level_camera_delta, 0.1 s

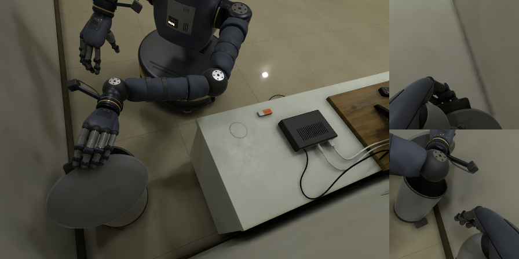R -231 515 542, 0 100 0, -42 0 -91, 96, tips 15 -12 123, 21 106 124, 4 106 125, -13 107 122, -28 104 102. L -198 471 168, -23 42 -88, -24 85 47, 37, tips 15 -21 125, 21 -74 126, 4 -73 125, -13 -74 121, -28 -75 109. Camera 1050, 11 86 49, 99 -13 0

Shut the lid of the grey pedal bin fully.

R500500500 L476523536484504495500t500501500i500500500m500500500r500499500l500499500
